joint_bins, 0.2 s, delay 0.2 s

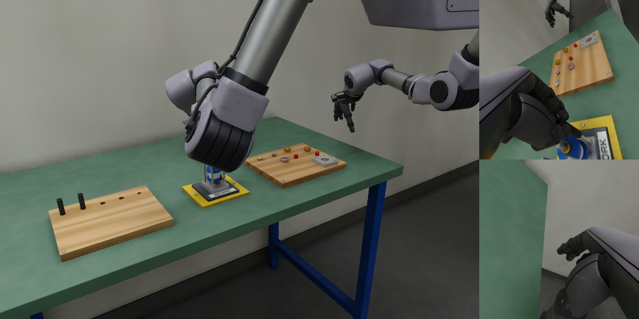R joints 20 0 75 163 55 -172, 612 -203 945, 5 -22 -97, 99 -12 7, 96, tips 15 -12 123, 26 105 124, 5 106 125, -16 106 122, -40 102 103. L joints -8 29 113 57 -71 -43, 410 298 988, 5 -5 -100, -61 79 -7, 4, tips 15 -37 124, 21 -56 125, 5 -57 125, -12 -43 56, -28 -40 51. Torso joints 644. Base. Camera -515 511 1365, 88 -25 -40, -28 -96 -3

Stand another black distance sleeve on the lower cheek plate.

128 128 128 128 128 128 255 128 128 128 128 128 128 128 128 128 128 128 128 128 128 128 130 122 116 127 132 117 0 128 128 128 128 128 128 128 128 128 128 128 128 128 128 128 128 128 128 128
